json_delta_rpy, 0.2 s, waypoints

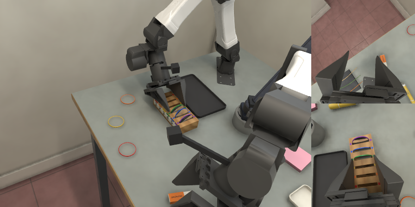R 238 13 47, -40 50 -77, 77 63 0, 58. L 217 389 157, 50 18 -85, -9 -96 -25, 75. Camera 241 663 621, 7 -74 -66, -99 -15 6

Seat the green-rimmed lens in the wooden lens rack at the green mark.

{"right": {"position": {"x": 1.1, "y": -1.2, "z": 17.8}, "rotation": {"roll": -1.0, "pitch": -0.2, "yaw": 0.0}, "grip": 0.78}, "left": {"position": {"x": 0.0, "y": 0.0, "z": -0.1}}}
